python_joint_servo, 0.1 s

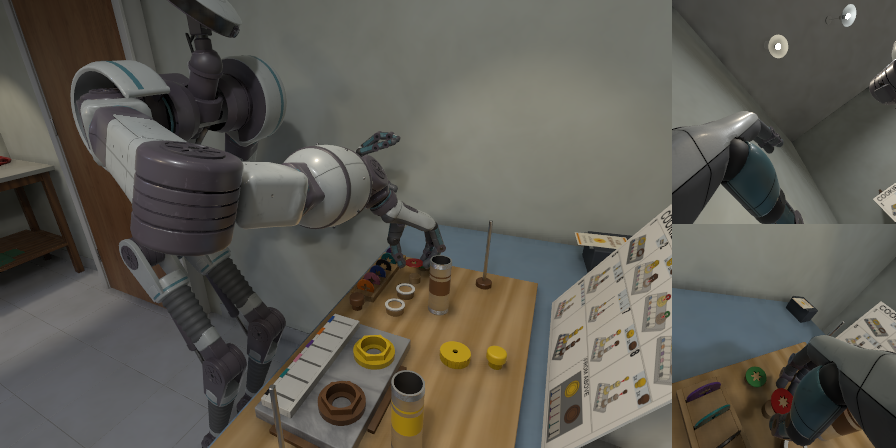R joints 115 29 -105 119 40 -62 74, 620 102 79, 2 2 -100, 85 53 3, 38, tips 22 28 153, 34 86 155, 9 86 155. L joints -9 13 17 141 12 21 5, 477 313 249, 100 -1 -2, -2 9 -100, 119, tips 21 14 152, 30 -130 154, 6 -130 154. Torso joints 422. Base. Camera 876 -690 543, -47 79 -40, 87 49 -5
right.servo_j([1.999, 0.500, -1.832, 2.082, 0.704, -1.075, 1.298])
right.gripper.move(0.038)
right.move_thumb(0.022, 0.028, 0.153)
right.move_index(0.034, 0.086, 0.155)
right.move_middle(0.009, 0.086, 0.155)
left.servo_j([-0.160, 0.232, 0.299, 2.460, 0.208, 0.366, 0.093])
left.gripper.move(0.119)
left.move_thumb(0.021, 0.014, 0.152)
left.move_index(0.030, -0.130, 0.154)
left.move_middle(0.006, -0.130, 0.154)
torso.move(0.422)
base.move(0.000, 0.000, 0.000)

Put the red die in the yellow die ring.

right.servo_j([2.091, 0.556, -1.813, 2.125, 0.823, -1.043, 1.215])
right.gripper.move(0.023)
right.move_thumb(0.021, 0.032, 0.153)
right.move_index(0.033, 0.085, 0.155)
right.move_middle(0.009, 0.084, 0.154)
left.servo_j([-0.160, 0.232, 0.298, 2.461, 0.207, 0.364, 0.092])
left.move_thumb(0.021, 0.013, 0.152)
